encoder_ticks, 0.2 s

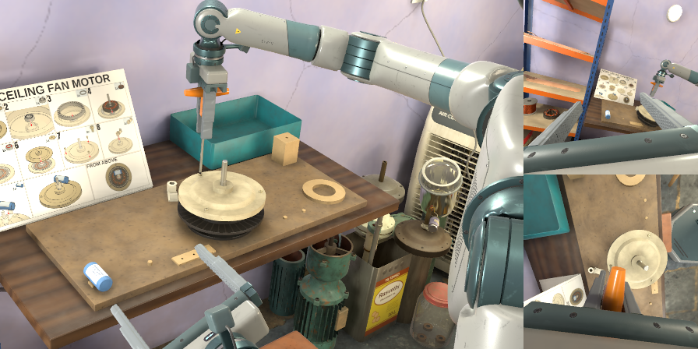R joints 76 47 -66 70 -104 99 160, 704 -454 213, 0 0 -100, -64 77 0, 23. L joints -6 20 16 144 -114 58 4, 503 202 306, 77 -63 -8, -55 -72 43, 128. Torso joints 760. Base. Camera 190 914 920, 23 -85 -48, -95 -31 10
2908,2587,1296,2844,867,3174,3866,23,1976,2277,2227,3687,754,2710,2091,128,760,0,0,2048

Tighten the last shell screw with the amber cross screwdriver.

2925,2589,1277,2840,880,3171,3632,10,1976,2277,2228,3688,755,2710,2092,128,760,0,0,2048
